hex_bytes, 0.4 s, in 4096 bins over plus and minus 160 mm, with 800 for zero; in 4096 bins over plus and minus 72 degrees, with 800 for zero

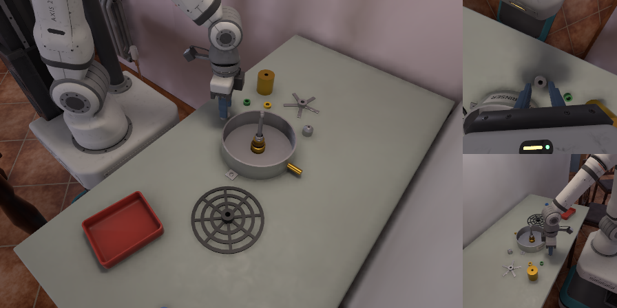R -10 569 604, 0 100 -1, 22 1 98, 35. Camera 604, 1 79 62, 100 -1 0

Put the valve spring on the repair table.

69B6BB4557FE7FC801AFC
